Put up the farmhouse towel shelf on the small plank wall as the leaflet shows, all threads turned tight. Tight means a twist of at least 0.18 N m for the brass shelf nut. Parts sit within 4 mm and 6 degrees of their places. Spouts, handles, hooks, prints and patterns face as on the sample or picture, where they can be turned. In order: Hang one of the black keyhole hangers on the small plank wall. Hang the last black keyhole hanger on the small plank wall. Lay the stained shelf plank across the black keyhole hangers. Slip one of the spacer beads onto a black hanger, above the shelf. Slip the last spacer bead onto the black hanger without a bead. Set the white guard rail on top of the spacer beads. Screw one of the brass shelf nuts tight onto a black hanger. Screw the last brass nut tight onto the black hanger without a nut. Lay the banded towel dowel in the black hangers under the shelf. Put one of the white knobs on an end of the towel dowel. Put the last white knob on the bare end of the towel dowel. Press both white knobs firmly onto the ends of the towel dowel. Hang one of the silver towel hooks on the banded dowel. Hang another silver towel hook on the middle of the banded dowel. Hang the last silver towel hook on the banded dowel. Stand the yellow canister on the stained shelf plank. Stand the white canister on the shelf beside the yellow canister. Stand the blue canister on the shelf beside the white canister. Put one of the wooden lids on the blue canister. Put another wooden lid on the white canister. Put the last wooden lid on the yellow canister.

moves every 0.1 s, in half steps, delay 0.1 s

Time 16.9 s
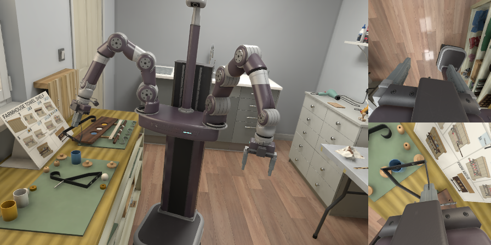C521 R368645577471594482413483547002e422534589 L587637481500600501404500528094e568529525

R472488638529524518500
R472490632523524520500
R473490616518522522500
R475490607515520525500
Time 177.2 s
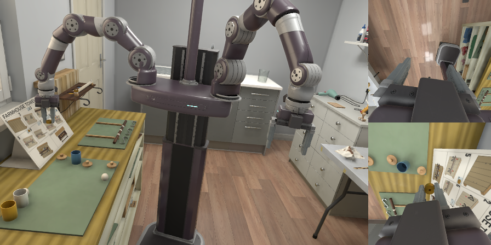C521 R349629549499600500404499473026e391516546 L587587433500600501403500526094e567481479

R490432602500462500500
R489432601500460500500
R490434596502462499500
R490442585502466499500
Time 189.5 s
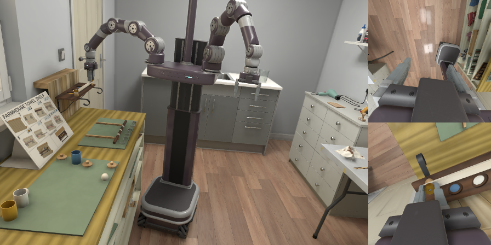C521 R342621728499600500479499402025e392520707 L587587573500600501403500526094e567481618

hold
hold
R500498500500494500500
R500498500500458500500
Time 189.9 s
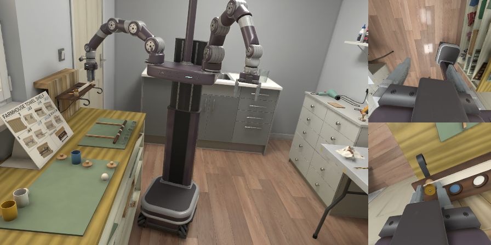C521 R342621728499600499479499402036e392520707 L587587573500600501403500526094e567481619

R502498499500416500500
R502498499500396500500
R502498499500392500500
R502498499500394500500
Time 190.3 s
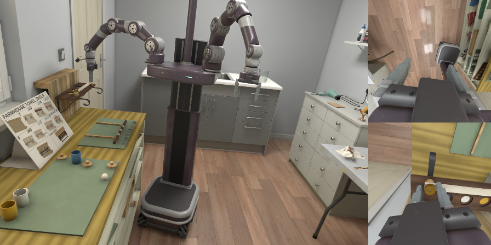C521 R342621728500600500541500409036e392521707 L587587573500600501403500526094e567481619

R502498499500392500500
R502498499500392500500
R502498499498392501500
R502498499498392501500
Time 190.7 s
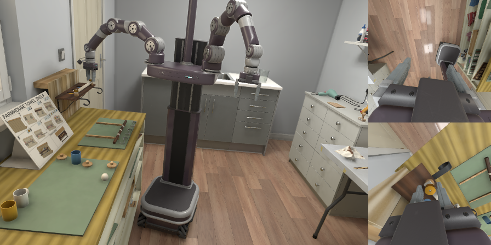C521 R342621728500600500595500468036e392521707 L587587573500600501403500526094e567481618

R503498501501394502500
R503498501501392502500
R502496499500392500500
R502496499500392500500
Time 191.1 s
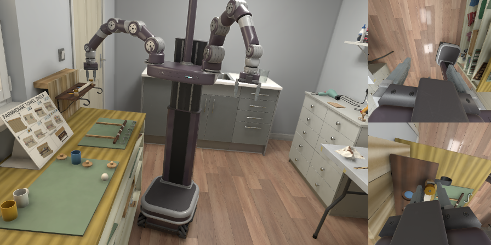C521 R342621728500600500588500547036e392520707 L587587573500600501403500526094e567481618

R502498499500392500500
R502498499500392500500
R502498499500392500500
R502498499500392500500
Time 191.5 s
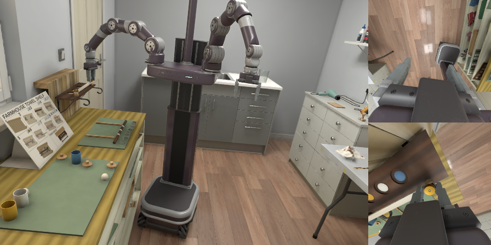C521 R342621728500600500525500597036e392520707 L587587573500600501403500526094e567481618

R502498499500394500500
R502498499500392500500
R502498499500392500500
R502498499500392500500
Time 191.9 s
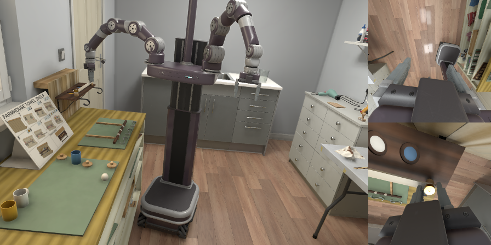C521 R342621728500600500446500584036e392521707 L587587573500600501403500526094e567481618

R502498499500394500500
R502498499498394501500
R502498499498392501500
R502498499501392502500
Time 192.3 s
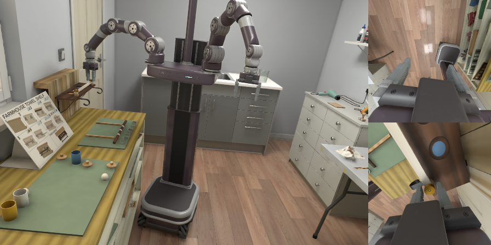C521 R342621728500600499402500519036e392521707 L587587573500600501403500526094e567481618

R502498499501392502500
R502498499500392500500
R503498501500394500500
R502498499500418500500
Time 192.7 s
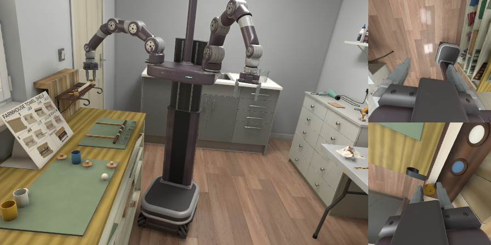C521 R342621728500600500419500441036e392521707 L587587573500600501403500526094e567481618

R502498499501450502500
R502498499501476502500
R502496499500492500500
R502496499
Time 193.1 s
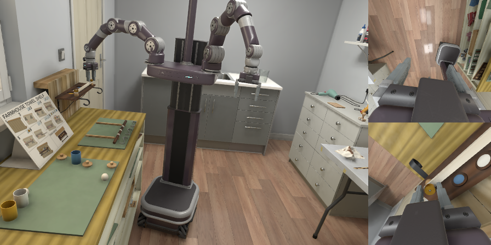C521 R342621728500600500444500417036e392521707 L587587573500600501403500526094e567481618

hold
R502498499500502500483
R502498499
hold
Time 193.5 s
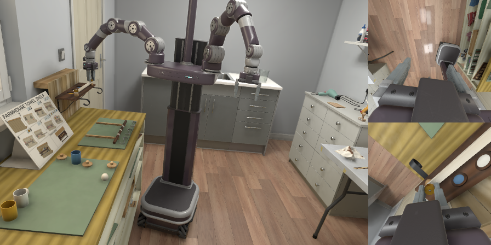C521 R342621728500600500444500417026e392521707 L587587573500600501403500526094e567481618

hold
R502498499500504500493
R502498499500538500504
R502498499500580500500
R502498499500600500500
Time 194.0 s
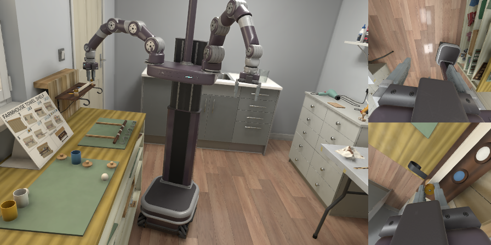C521 R342621728500600500428500431026e392521707 L587587573500600501403500526094e567481618

R502498499500604500500
R502498499500602500500
R502498499502602499500
R502498499502602499500
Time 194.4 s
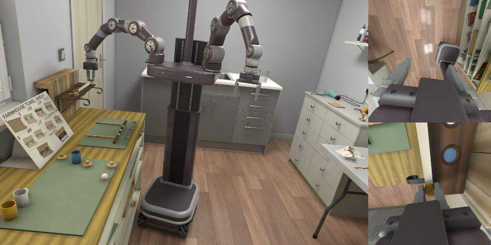C521 R342621728499600499400499502026e392520707 L587587573500600501403500526094e567481618

R502498499499604498500
R502498499499604498500
R502498499500604500500
R502498499500602500500
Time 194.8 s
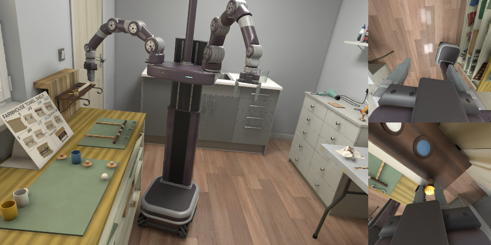C521 R342621728500600500431500572026e392520707 L587587573500600501403500526094e567481618

R502498499500602500500
R502498499500604500500
R502498499500604500500
R503498501500604500500
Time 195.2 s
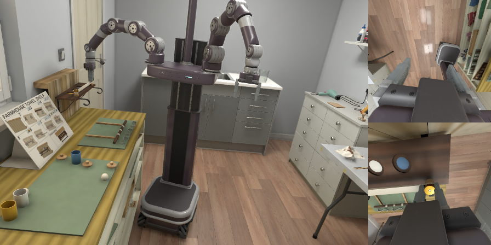C521 R342621728500600500502500600026e392520707 L587587573500600501403500526094e567481618

R503498501500602500500
R502498499500602500500
R502498499502604499500
R502498499502604499500
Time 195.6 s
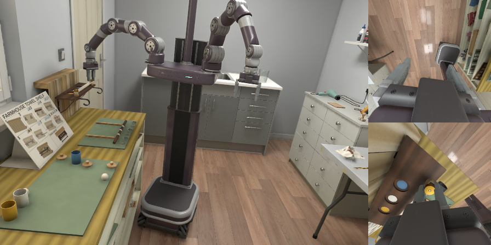C521 R342621728499600499572501570026e392520708 L587587573500600501403500526094e567481618

R502498499500604500500
R502498499500604500500
R503498501499604498500
R503498501499602498500
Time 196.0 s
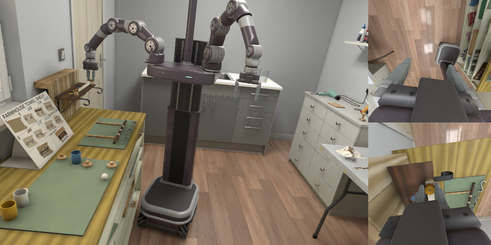C521 R342621728499600499600501498026e392520707 L587587573500600501403500526094e567481618

R502498499501602497500
R502496499501602497500
R502496499500602500500
R502498499500604500500
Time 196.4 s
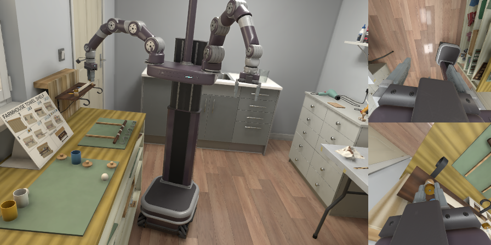C521 R342621728500600500569500428026e392521707 L587587573500600501403500526094e567481618

R502496499500604500500
R502496499500604500500
R502496499502598499500
R502496499502562499500
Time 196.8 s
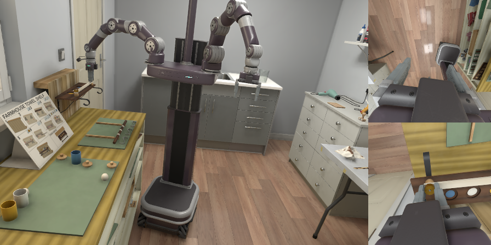C521 R342621728499600499498499400026e392520708 L587587573500600501403500526094e567481619

R502496499500524500500
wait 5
R502494499
hold
hold
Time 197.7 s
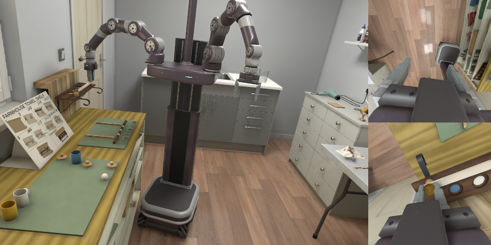C521 R342621728500600500479500402026e392520707 L587587573500600501403500526094e567481619

R502496499500500500511
hold
hold
hold
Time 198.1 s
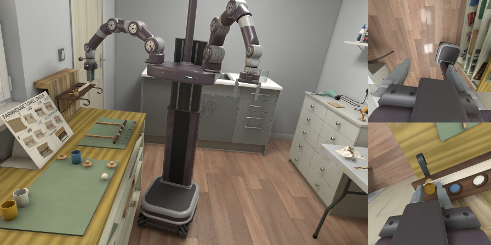C521 R342621728500600500479500402037e392520707 L587587573500600501403500526094e567481618

R504498499500494500500
R502498499500458500500
R502498499500416500500
R502498499500396500500
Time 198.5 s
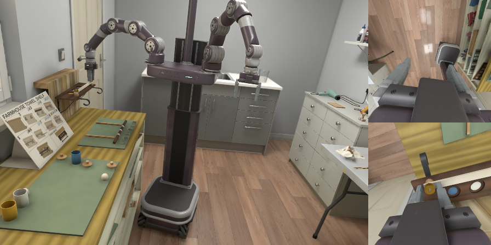C521 R342621728500600500501500400037e392520707 L587587573500600501403500526094e567481618

R502498499500392500500
R502498499498392501500
R502498499498392501500
R503498501501394502500
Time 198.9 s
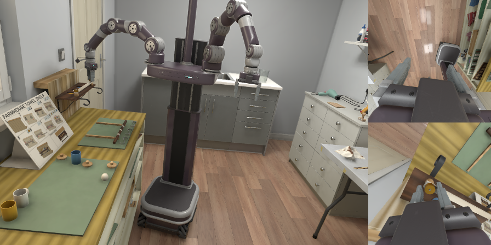C521 R342621728500600500574500433037e392520707 L587587573500600501403500526094e567481618

R503498501501392502500
R502498499500392500500
R502498499500392500500
R502498499500392500500
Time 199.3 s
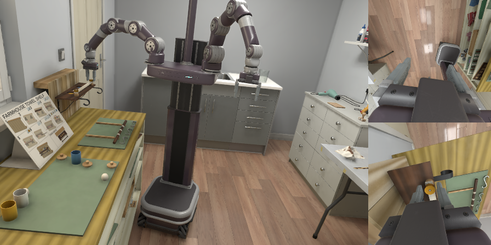C521 R342621728500600500600500508037e392520707 L587587573500600501403500526094e567481618

R502498499500392500500
R502498499500392500500
R502498499500392500500
R502498499500392500500
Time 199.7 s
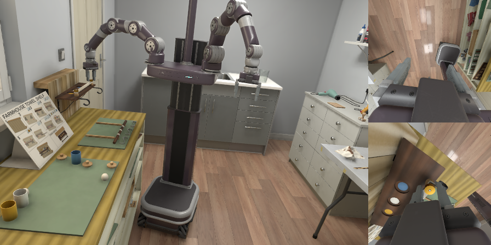C521 R342621728500600500562500579037e392520707 L587587573500600501403500526094e567481618

R502498499500392500500
R502496499500392500500
R502496499500392500500
R502498499500392500500
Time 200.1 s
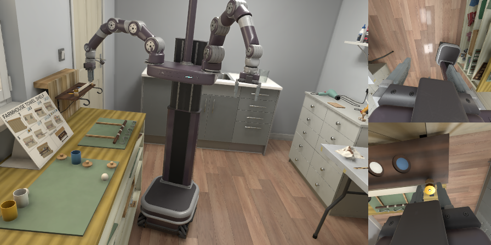C521 R342621728500600500484500599037e392520707 L587587573500600501403500526094e567481618

R502498499500392500500
R502498499500392500500
R502498499500392500500
R502498499500392500500
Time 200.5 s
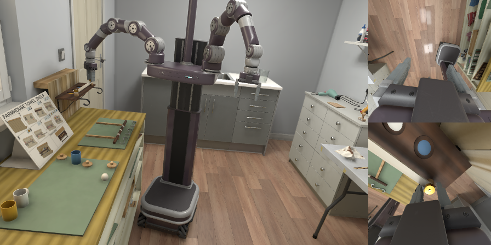C521 R342621728500600500417500555037e392520707 L587587573500600501403500526094e567481618

R502498499500392500500
R502498499498392501500
R502498499498394501500
R503498501501392502500
